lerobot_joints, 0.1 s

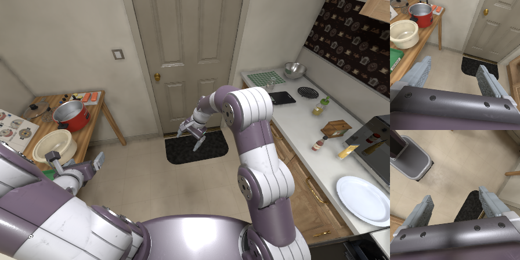R joints -19 45 -7 96 29 47 34, 479 35 332, -6 35 -93, 60 76 25, 94. L joints 63 -13 39 135 -56 -48 -162, 330 412 411, 83 26 -50, 30 -96 0, 94. Torso joints 923. Base. Head 0 49. Camera 19 1 936, 66 0 -75, 0 -100 0
{"right_j1.pos": -18.5, "right_j2.pos": 44.6, "right_j3.pos": -6.8, "right_j4.pos": 96.0, "right_j5.pos": 29.1, "right_j6.pos": 46.8, "right_j7.pos": 34.2, "right_grip.pos": 100, "left_j1.pos": 62.5, "left_j2.pos": -12.7, "left_j3.pos": 38.6, "left_j4.pos": 135.2, "left_j5.pos": -56.2, "left_j6.pos": -47.7, "left_j7.pos": -161.8, "left_grip.pos": 100, "t1.pos": 922.7, "forward.pos": 0.0, "left.pos": 0.0, "turn_left.pos": 0.0, "pan.pos": -0.1, "tilt.pos": 48.6}

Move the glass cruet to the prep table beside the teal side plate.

{"right_j1.pos": -18.4, "right_j2.pos": 44.7, "right_j3.pos": -6.8, "right_j4.pos": 95.8, "right_j5.pos": 29.2, "right_j6.pos": 46.9, "right_j7.pos": 34.1, "right_grip.pos": 100, "left_j1.pos": 62.3, "left_j2.pos": -12.8, "left_j3.pos": 38.6, "left_j4.pos": 135.2, "left_j5.pos": -55.9, "left_j6.pos": -47.6, "left_j7.pos": -161.9, "left_grip.pos": 100, "t1.pos": 922.7, "forward.pos": 42.7, "left.pos": 0.5, "turn_left.pos": -3.2, "pan.pos": -0.1, "tilt.pos": 48.6}
